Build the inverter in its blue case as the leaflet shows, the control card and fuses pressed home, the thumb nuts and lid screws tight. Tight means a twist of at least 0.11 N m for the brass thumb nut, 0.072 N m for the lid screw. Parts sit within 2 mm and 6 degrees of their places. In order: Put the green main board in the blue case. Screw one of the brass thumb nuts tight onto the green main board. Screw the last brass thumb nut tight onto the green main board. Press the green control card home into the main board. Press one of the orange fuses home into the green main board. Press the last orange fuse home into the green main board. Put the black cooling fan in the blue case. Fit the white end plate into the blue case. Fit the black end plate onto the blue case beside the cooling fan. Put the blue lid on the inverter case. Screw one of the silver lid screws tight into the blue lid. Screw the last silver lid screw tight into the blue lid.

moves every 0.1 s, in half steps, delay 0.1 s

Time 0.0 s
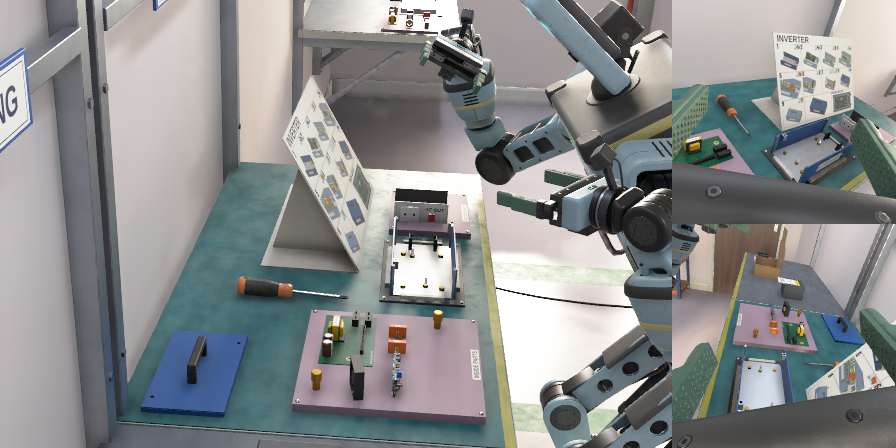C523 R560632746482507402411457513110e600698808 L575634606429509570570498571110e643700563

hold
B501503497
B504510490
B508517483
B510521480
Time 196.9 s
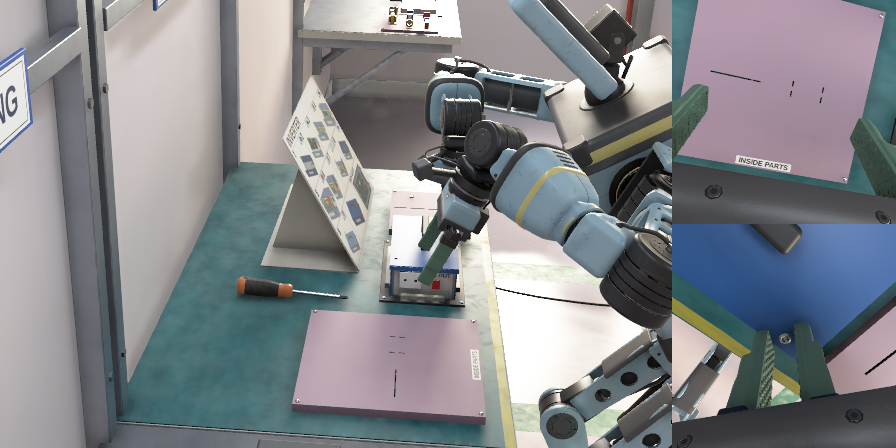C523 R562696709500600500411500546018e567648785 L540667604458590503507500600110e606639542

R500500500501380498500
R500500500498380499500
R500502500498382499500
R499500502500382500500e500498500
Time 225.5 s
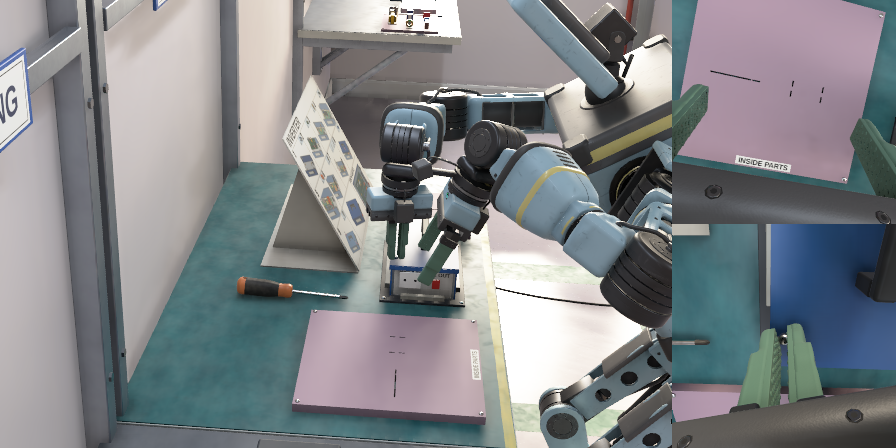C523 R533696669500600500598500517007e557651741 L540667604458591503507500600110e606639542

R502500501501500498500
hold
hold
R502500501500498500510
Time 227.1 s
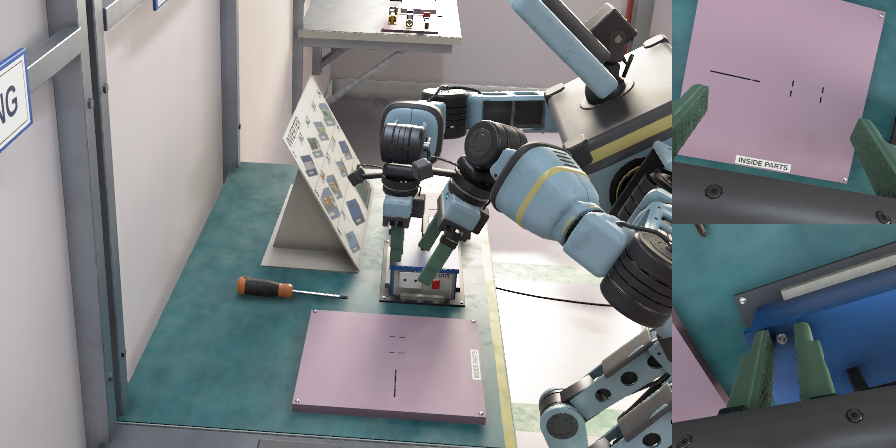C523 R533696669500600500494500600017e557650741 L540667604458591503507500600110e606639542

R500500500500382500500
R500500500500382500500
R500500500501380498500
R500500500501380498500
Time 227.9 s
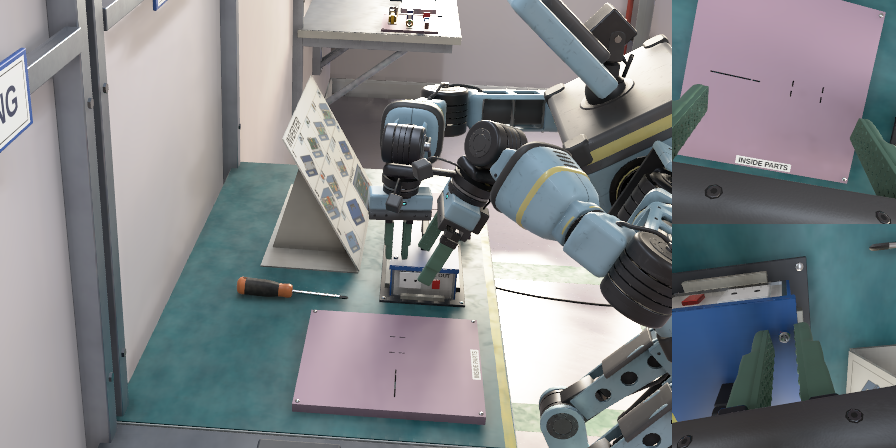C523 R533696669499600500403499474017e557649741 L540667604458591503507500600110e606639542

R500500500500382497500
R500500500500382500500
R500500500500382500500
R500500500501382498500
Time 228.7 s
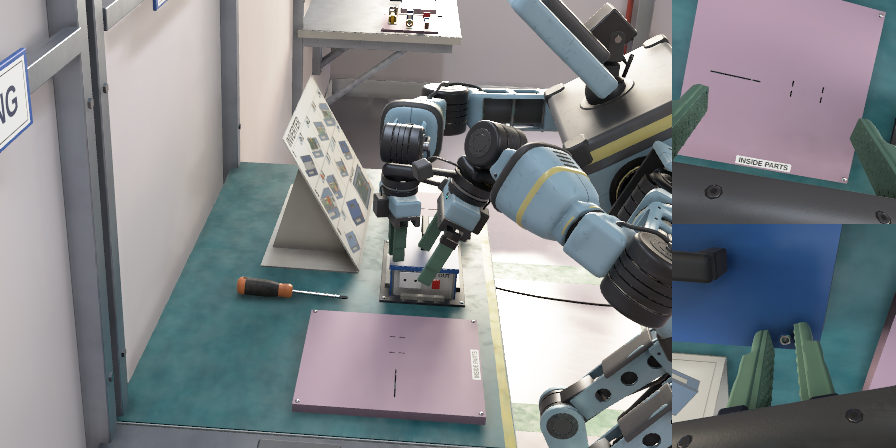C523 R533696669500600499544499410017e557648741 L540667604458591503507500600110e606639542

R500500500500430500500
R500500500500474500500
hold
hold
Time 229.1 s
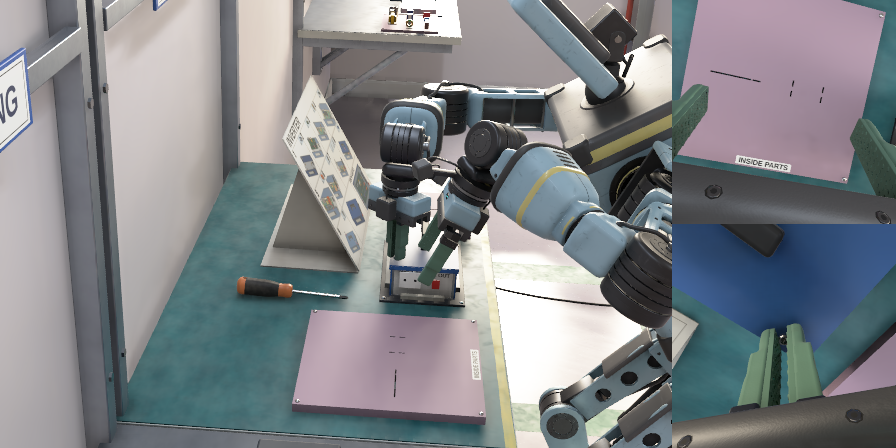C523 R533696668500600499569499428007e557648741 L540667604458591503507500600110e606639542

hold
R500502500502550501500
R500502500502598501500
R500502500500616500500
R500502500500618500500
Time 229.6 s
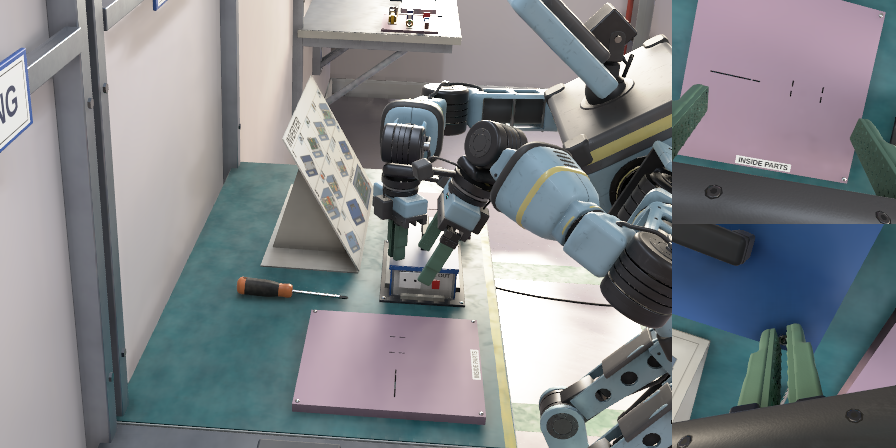C523 R533696668500600500530500405007e557648741 L540667604458590503507500600110e606639542

R499502502500618500500
R499502502500618500500
R499502502500620500500
R500502503502620501500
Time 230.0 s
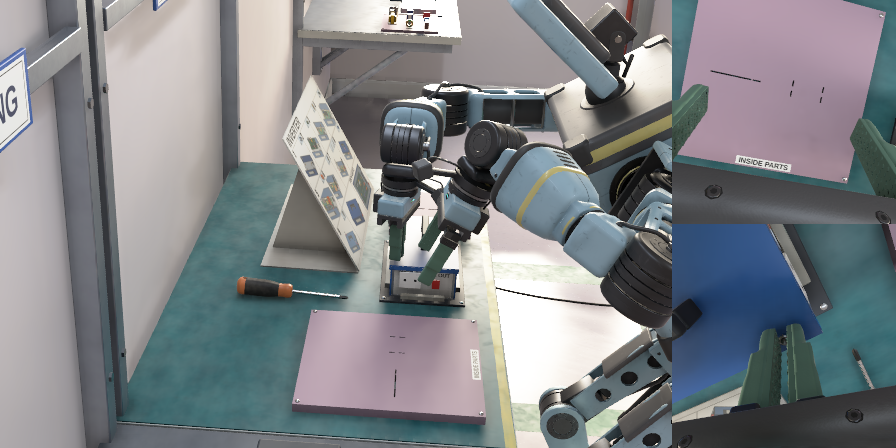C523 R533696668500600499445500416007e557649741 L540667604458590503507500600110e606639542

R500502503502618501500
R500502503502618501500
R500502503500618500500
R502502504500618500500
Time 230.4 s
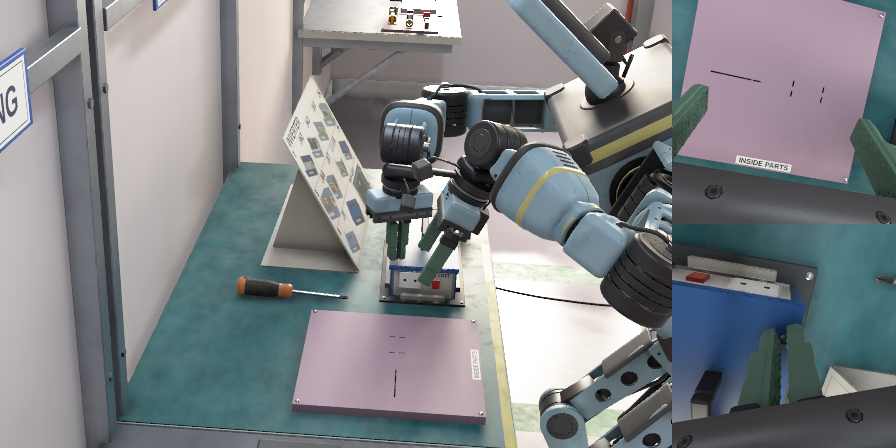C523 R533696668500600500401500490007e557649741 L540667604458591503507500600110e606639542

R502502504500618500500
R502502504502618501500
R502502504502618501500
R502502504503618500500
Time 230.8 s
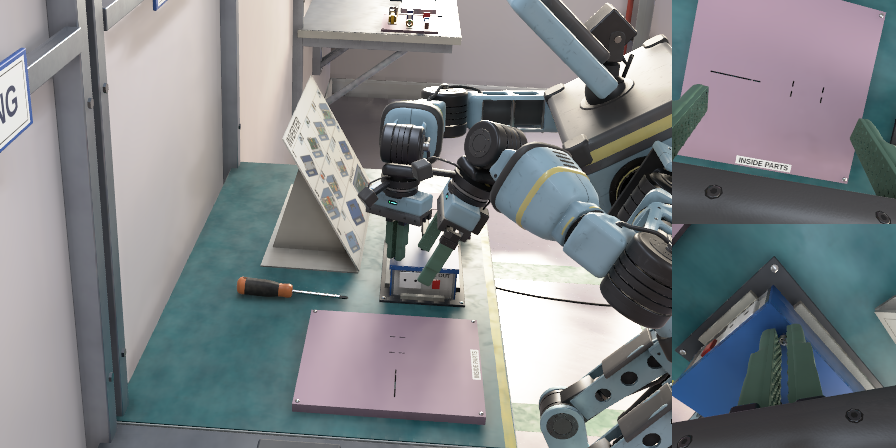C523 R533696668499600499429500570007e557649741 L540667604458591503507500600110e606639542

R503502503501618498500
R503502503500618500500
R503502503500618500500
R502502501500620500500
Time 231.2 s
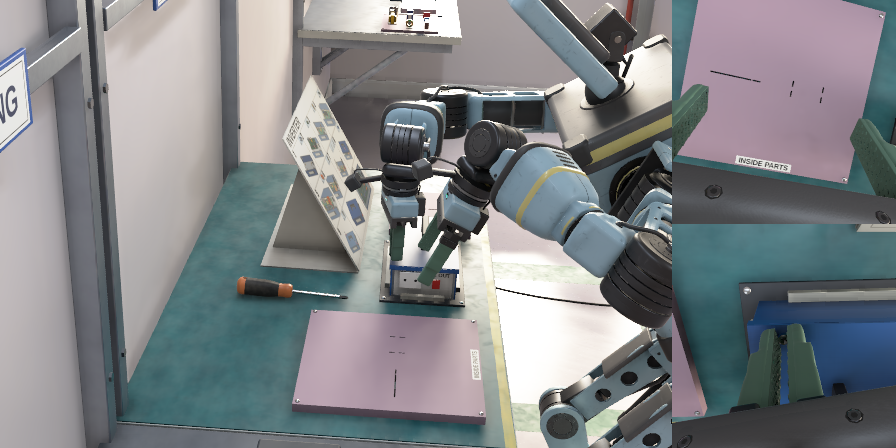C523 R533696668499600500509500600007e557650741 L540667604458591503507500600110e606639542

R502502501501618498500
R502502501500618500500
R502502501500618500500
R502502501500610500500
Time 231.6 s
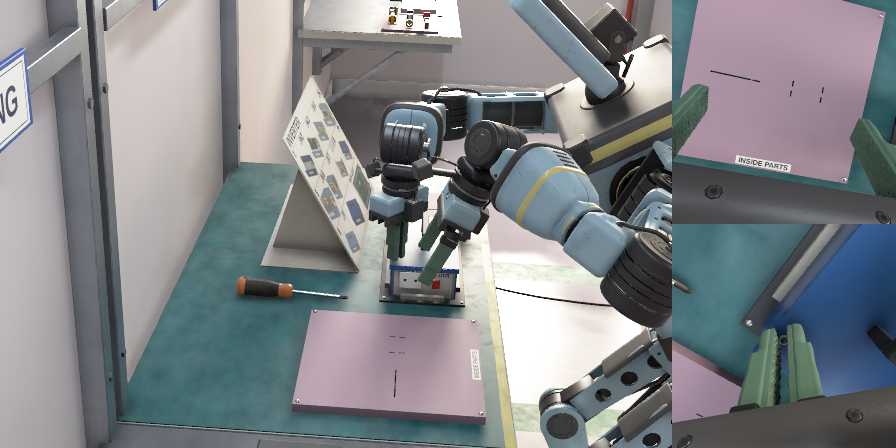C523 R533696668500600500583500556007e557651741 L540667604458591503507500600110e606639542

R502502501500570500500
hold
hold
hold
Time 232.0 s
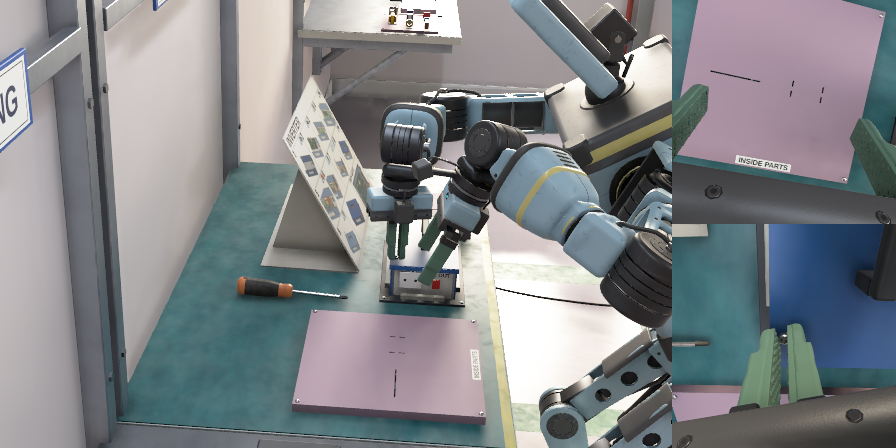C523 R533696668500600500598500517007e557652741 L540667604458591503507500600110e606639542

R502502501501500498510
hold
R500500500
hold
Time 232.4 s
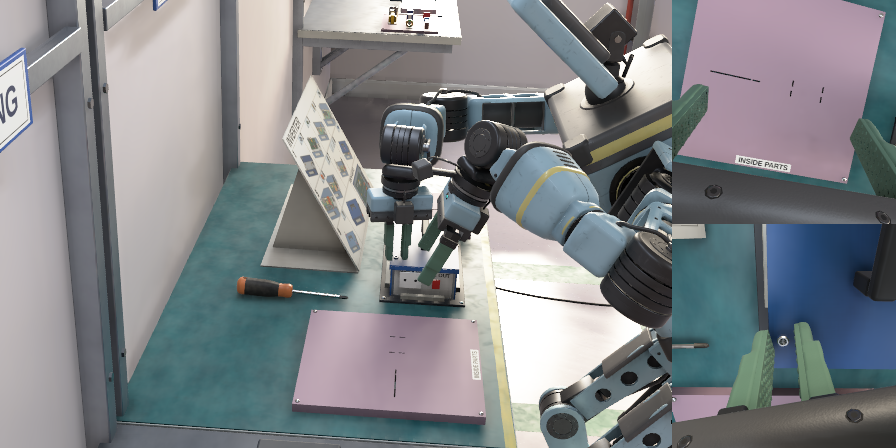C523 R533696669500600500599499517017e557652740 L540667604458591503507500600110e606639542

R500498500500472500500
R500500500500426500500
R500500500500394500500
R500500500500384500500
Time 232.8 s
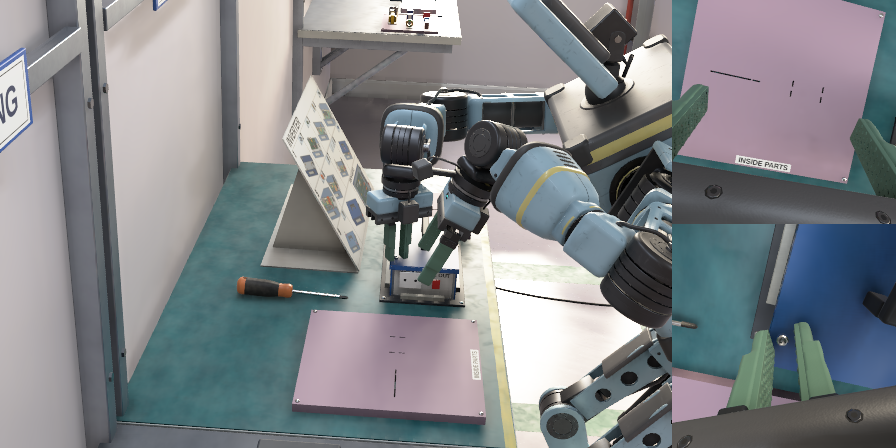C523 R533696669500600501580500560017e557651740 L540667604458591503507500600110e606639542

R500500500498382499500
R500500500500382497500
R500500500500382500500
R500500500500382500500
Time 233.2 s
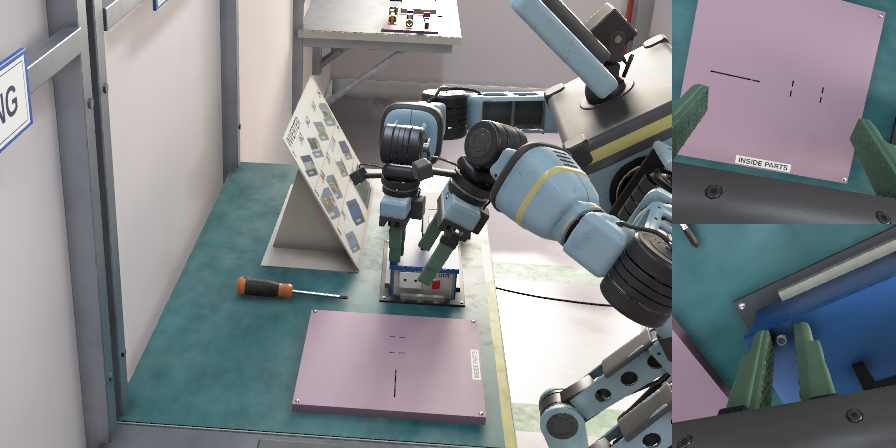C523 R533696669500600500505500600017e557650741 L540667604458591503507500600110e606639542

R500500500500380500500
R500500500500380500500
R500500500501382498500
R500500500501382498500
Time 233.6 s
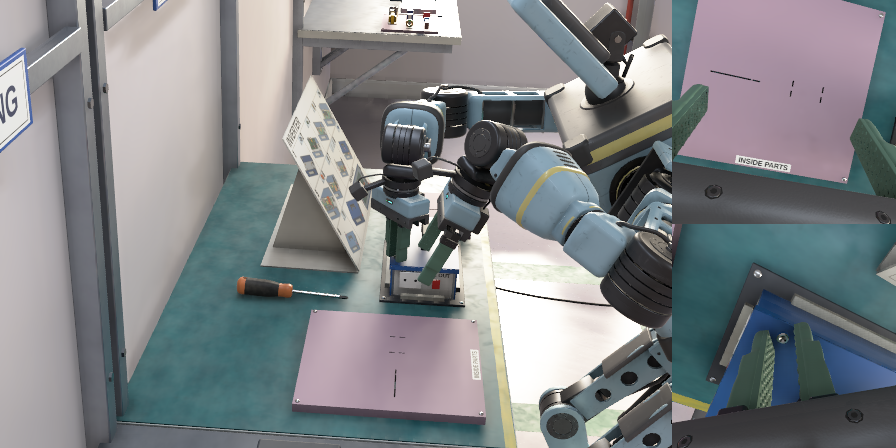C523 R533696669500600500426500567017e557649741 L540667604458591503507500600110e606639542

R500500500500382500500
R500500500498382499500
R500500500498382499500
R498500499500382500500
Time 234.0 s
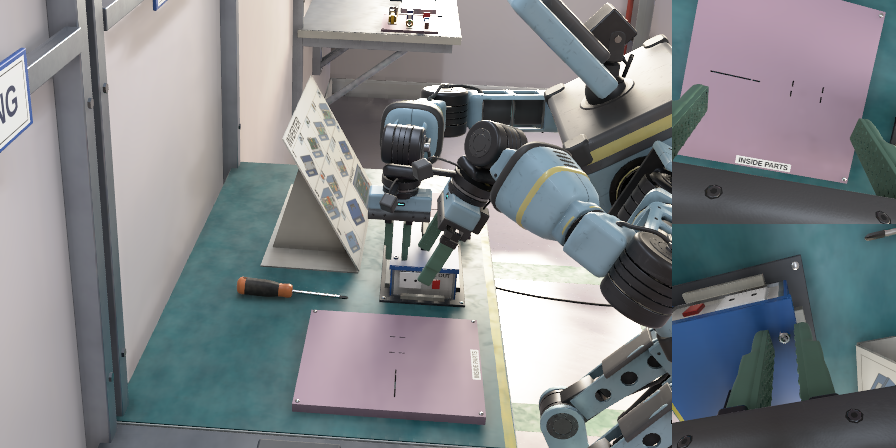C523 R533696669500600500401500485017e557649741 L540667604458591503507500600110e606639542

R500500500500382500500
R501498498501382498500
R500500500501382498500
R500500500500382500500
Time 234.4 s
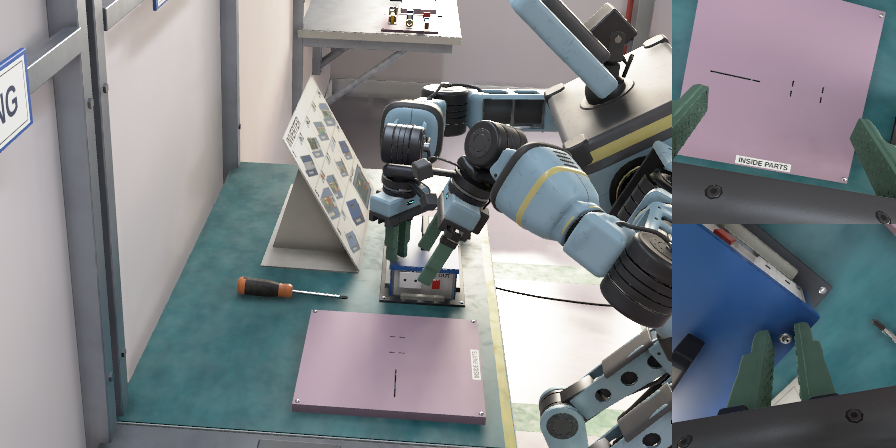C523 R533696668500600500448500414017e557648741 L540667604458591503507500600110e606639542

R500500500500382500500
R500500500501382498500
R500500500501380498500
R500500500501380498500
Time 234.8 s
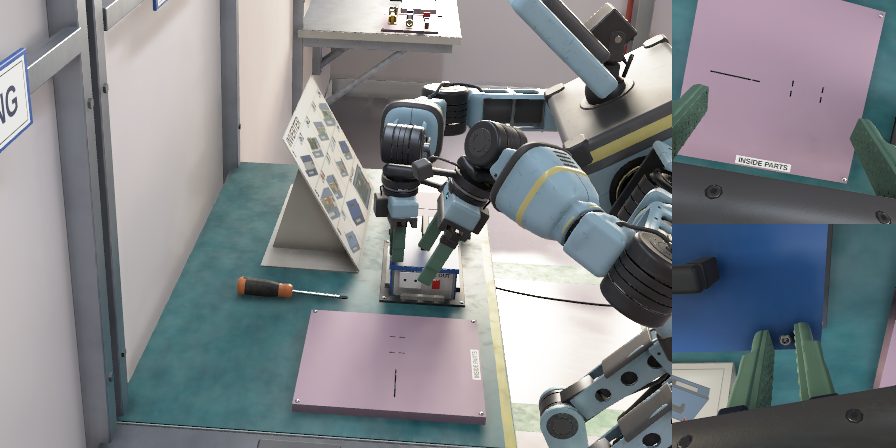C523 R533696668500600500534500406017e557648741 L540667604458591503507500600110e606639542

R500500500500408500483
R500500500500456500500
hold
hold
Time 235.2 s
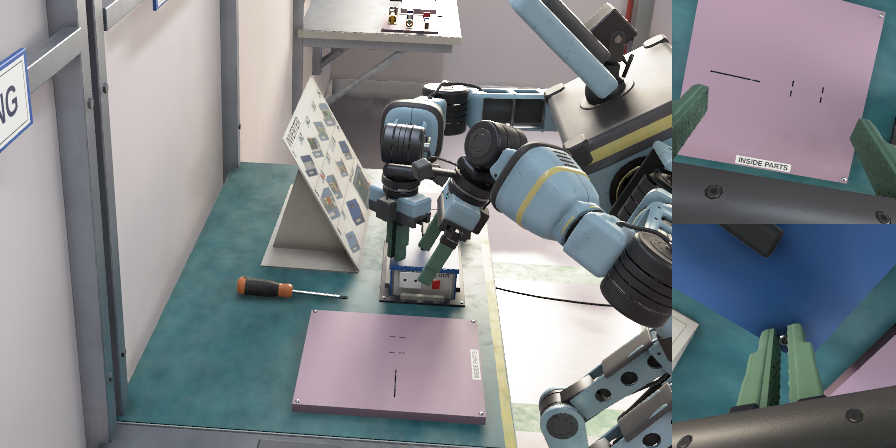C523 R533696668500600500569500428007e557648741 L540667604458591503507500600110e606639542

R500500500500500500500
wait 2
R500502500500550500500
R500502500500598500500
R499502502500616500500
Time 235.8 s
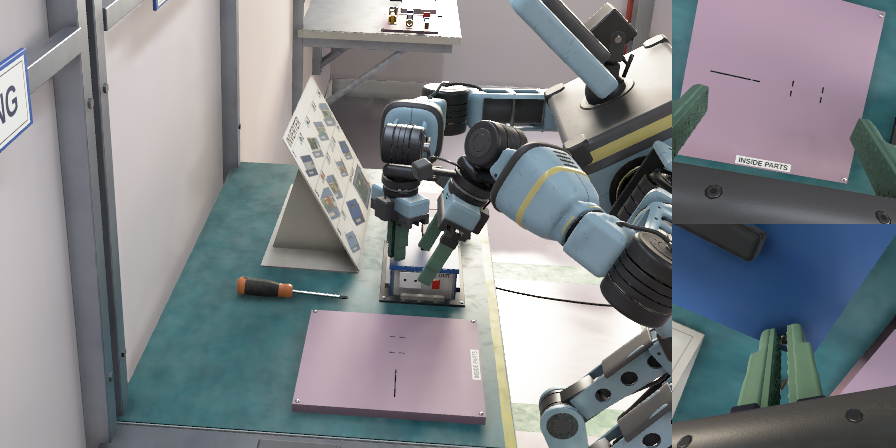C523 R533696668500600500540500408007e557648741 L540667604458590503507500600110e606639542

R499502502500618500500
R499500502499618502500
R499500502500618503500
R499500502500618500500
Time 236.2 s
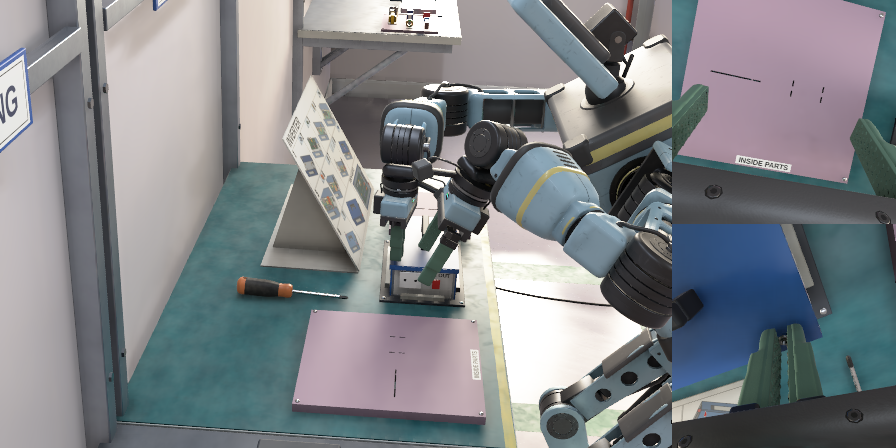C523 R533696668500600500455500411007e557648741 L540667604458591503507500600110e606639542

R500500503500620500500
R500500503500620500500
R500500503502618501500
R500500503502618501500
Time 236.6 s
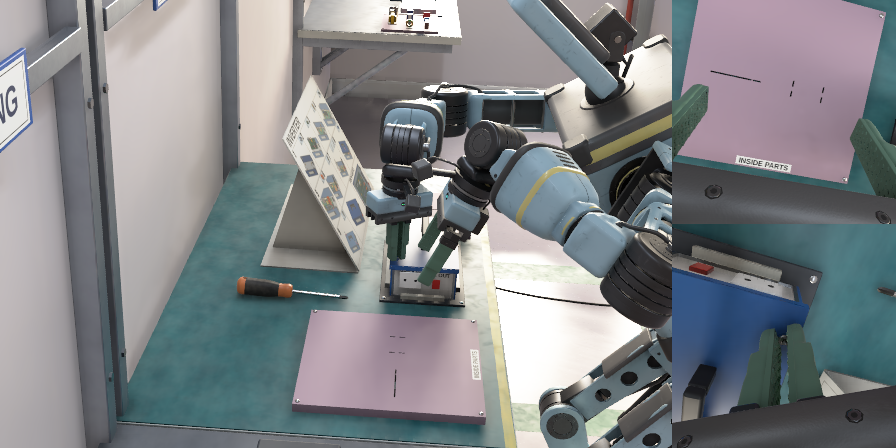C523 R533696668500600499402500479007e557649741 L540667604458591503507500600110e606639542

R500500503502618501500
R500500503500618500500
R502500504500618500500
R502500504500618500500
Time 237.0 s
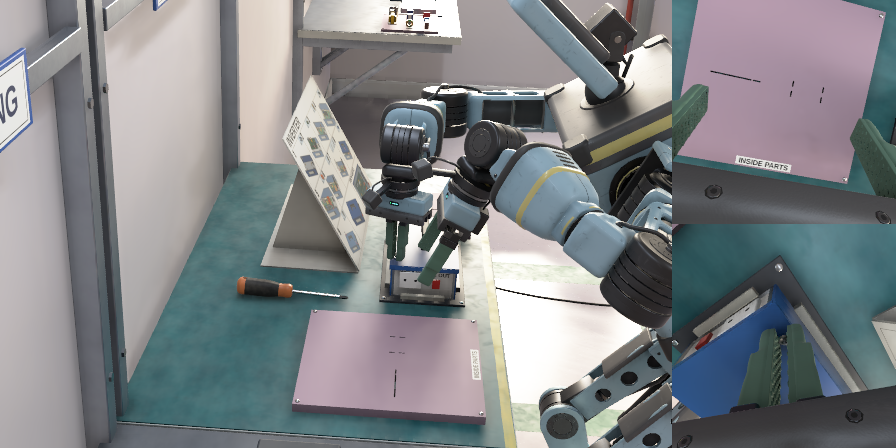C523 R533696668500600499421500562007e557649741 L540667604458591503507500600110e606639542

R502500504502618501500
R502500504502618501500
R503500503500618500500
R503500503501618498500
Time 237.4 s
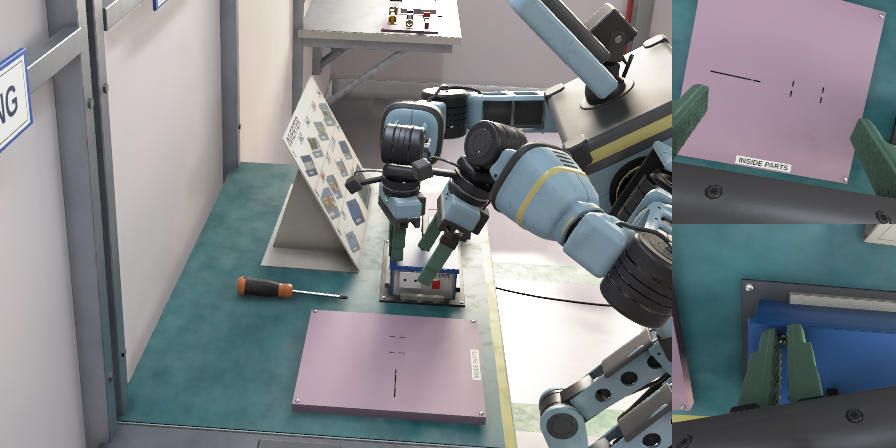C523 R532696668499600500498500600007e557650741 L540667604458591503507500600110e606639542

R503500503501618498500
R503500503500618500500
R502500501500618500500
R502500501500620500500
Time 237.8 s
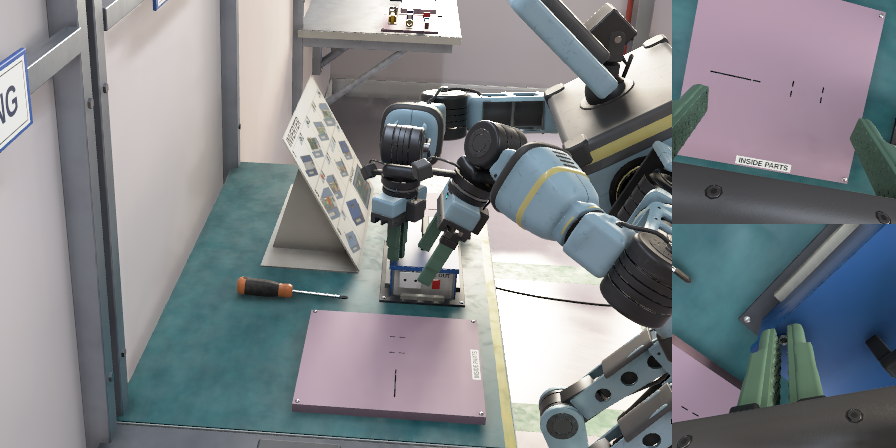C523 R533696668500600500575500566008e557651741 L540667604458591503507500600110e606639542

R502500501500612500500
R502500501500570500500
R502500501501526498500
hold
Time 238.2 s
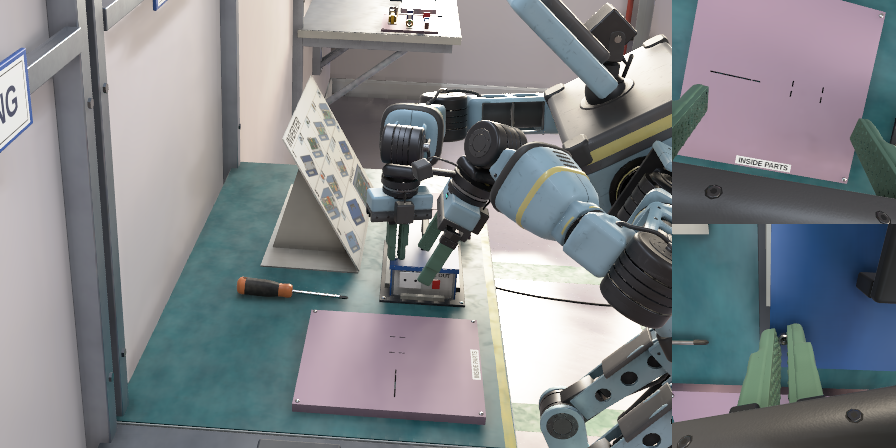C523 R533696668500600500598500518007e557652740 L540667604458591503507500600110e606639542

R502500501500500500500
hold
hold
R502500501500500500511
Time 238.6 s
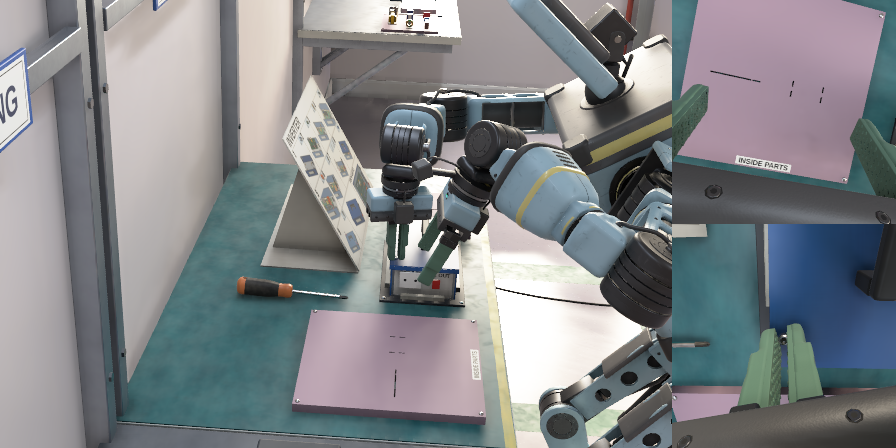C523 R533696668500600500599500517007e557652741 L540667604458591503507500600110e606639542

hold
hold
hold
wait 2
R499472502500498500500
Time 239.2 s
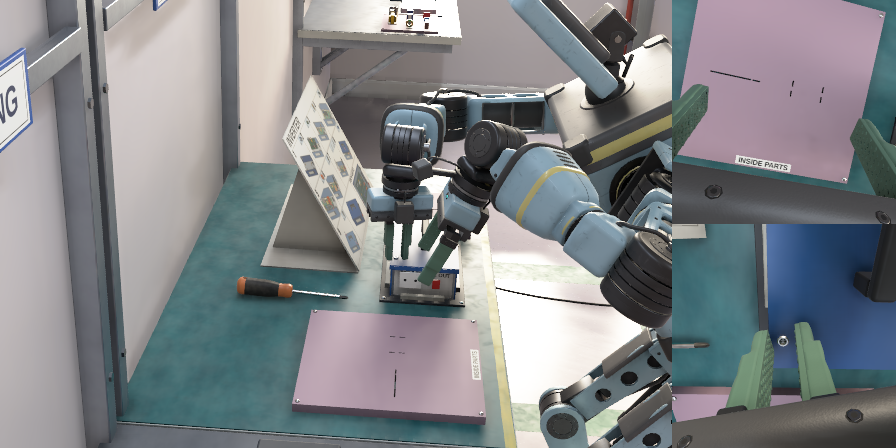C523 R533696669500600500599500517018e557652741 L540667604458591503507500600110e606639542

R501442508502496501540
R508428535503488503540e500438534
R512432564506478505540e505418563
R513450588508470506540e509428583
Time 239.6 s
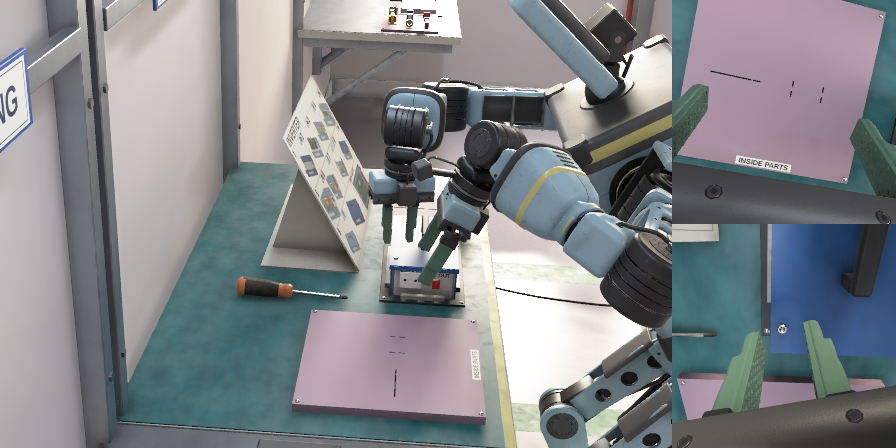C523 R534684674498600501597501524045e558640747 L540667603458591503507500600110e606639542

R517472599509464508540e515456592
R517484605509464508540e518482598
R517484605508464509529
R517484602508464509500
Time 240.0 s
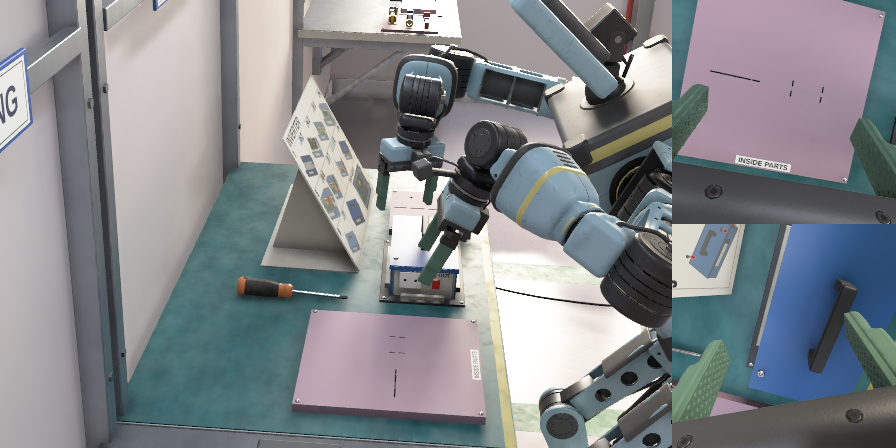C523 R537678695490599506588506548103e562633769 L540667604458591503507500600110e606639542

R517484602511464509500
R517484602511464509500
R517484602509464508500
R517484602509464508500
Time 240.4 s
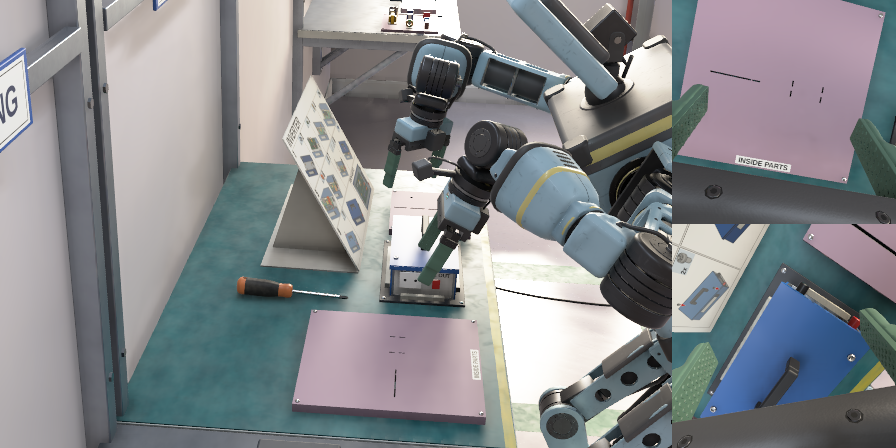C523 R541674717481598509570508571110e571633789 L540667604458590503507500600110e606639542

R517484602508464509500
R517484602508464509500e578502590
R517484599511464509500
R517484599511464509500
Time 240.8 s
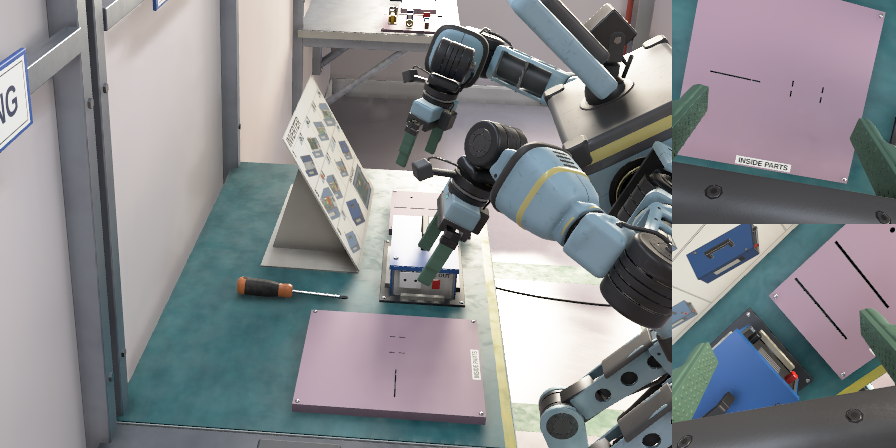C523 R545671740471595508548507587110e587634809 L540667604458590503507500600110e606639542

R517486599508464509500
R517484599508464509500
R518484598508466509500
R515486585509468508500
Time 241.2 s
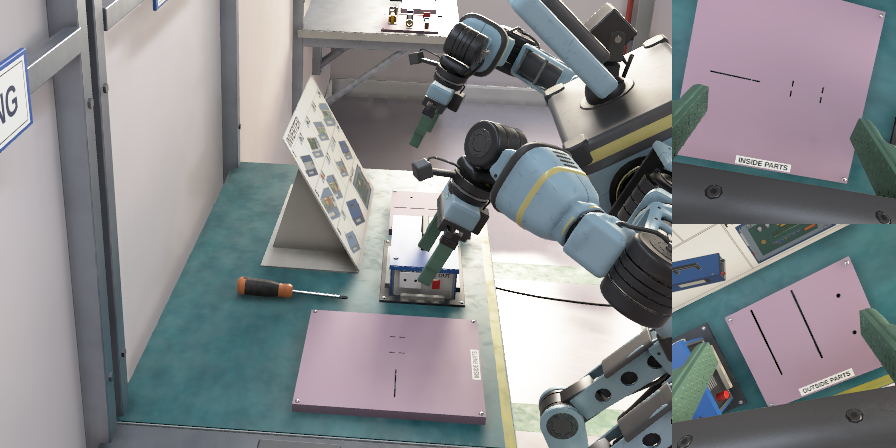C523 R548667761462592505523504597110e610639823 L540667604458591503507500600110e606639542

R511488569508474506500
R507494539505486504500
hold
hold
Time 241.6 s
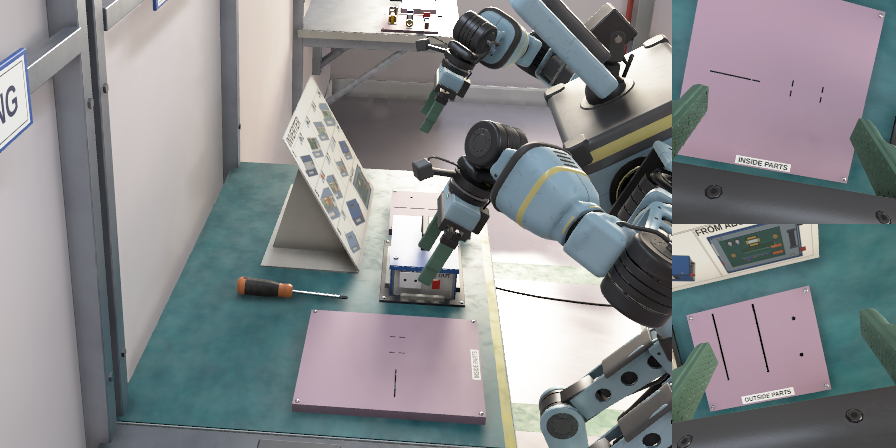C523 R551666774458591503508500600110e621642827 L540667604458590503507500600110e606639542

R498500499500500500500
hold
hold
hold
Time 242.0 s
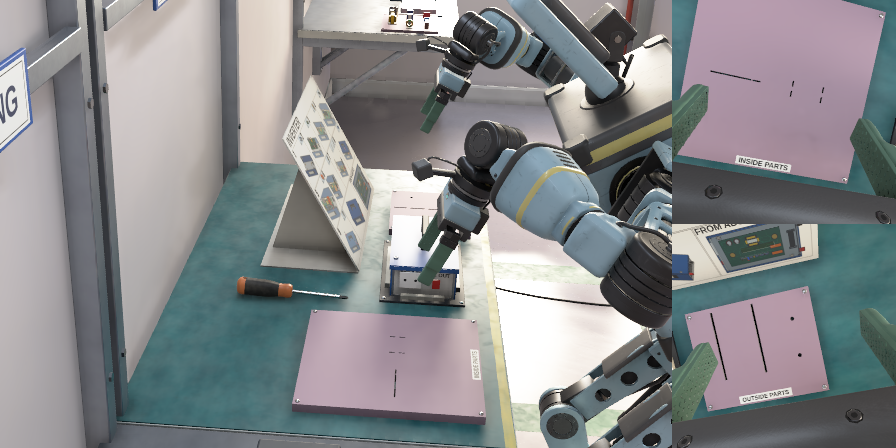C523 R551666774458590503507500600110e621642827 L540667604458590503507500600110e606639542

hold
hold
hold
hold
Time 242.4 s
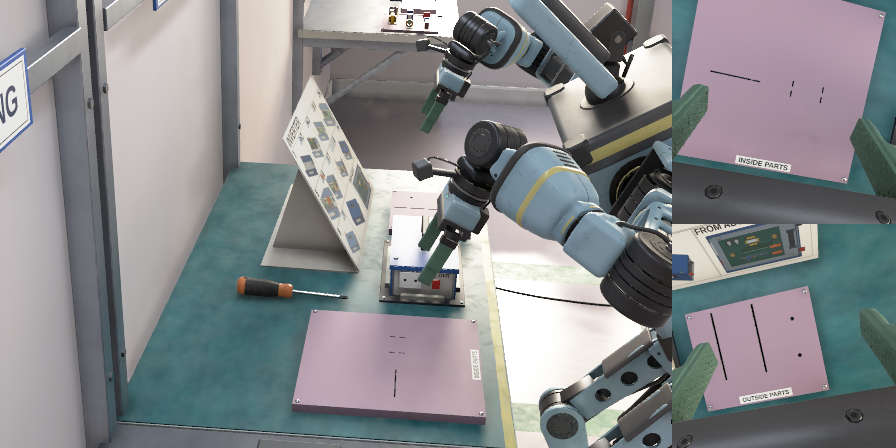C523 R551666774458591503508500600110e621642827 L540667604458591503507500600110e606639542

hold
hold
hold
hold
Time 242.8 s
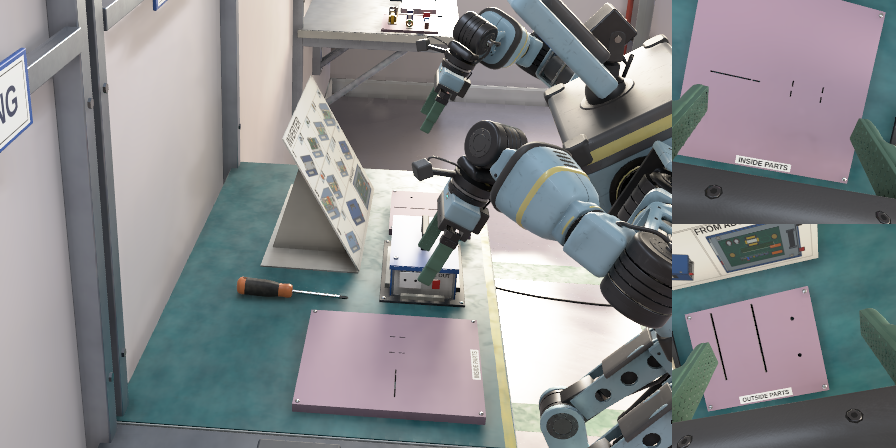C523 R551666774458591503508500600110e621642827 L540667604458590503507500600110e606639542

done
